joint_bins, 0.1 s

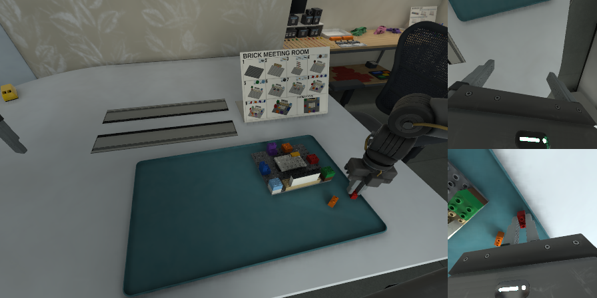R joints 110 75 -127 111 -72 -1 -33, 389 -519 31, 0 0 -100, -39 -92 0, 14. L joints 148 38 -132 115 -70 38 -138, 450 320 307, 0 0 -100, -90 43 0, 110. Torso joints 932. Base. Camera 129 -21 581, 69 -18 -70, -25 -97 0

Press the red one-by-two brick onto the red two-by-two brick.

133 127 131 129 121 132 128 1 128 128 128 128 128 128 128 255 128 128 128 128
